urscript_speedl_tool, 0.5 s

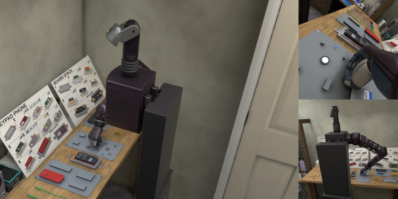R -169 1222 1431, 9 99 -6, -41 -1 -91, 0, tips 14 29 91, 15 47 92, 5 36 58, -8 35 51, -18 33 47. Base. Camera 2077, 5 53 85, 100 -9 0

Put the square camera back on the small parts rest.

speedl(in_tool([0.000, -0.001, 0.003, 0.00, 0.00, 0.00]), a=5)
rq_move(255)
set_thumb([-0.001, -0.005, 0.001])
set_index([-0.001, 0.003, 0.002])
set_middle([0.000, 0.000, 0.000])
set_ring([0.000, 0.000, 0.000])
set_little([0.000, 0.000, 0.000])
set_base([0.000, 0.000, 0.000])
